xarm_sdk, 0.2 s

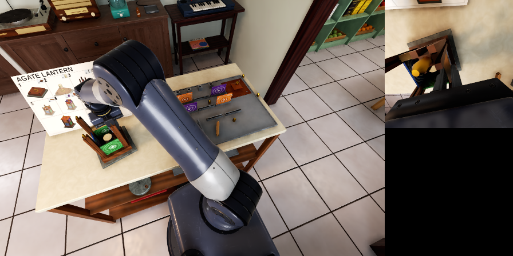R 502 316 131, 1 0 -100, 25 -97 0, 13. Base. Camera 7 132 757, 52 -18 -84, -33 -94 0
arm.set_servo_cartesian([501.6, 316.1, 131.1, -179.9, -0.5, 14.4])
arm.set_gripper_position(100)
base.move(0.0, 0.0, 0.0)

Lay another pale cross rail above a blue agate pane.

arm.set_servo_cartesian([501.9, 316.2, 129.2, -180.0, -0.5, 14.4])
arm.set_gripper_position(216)
base.move(0.0, 0.1, 0.0)
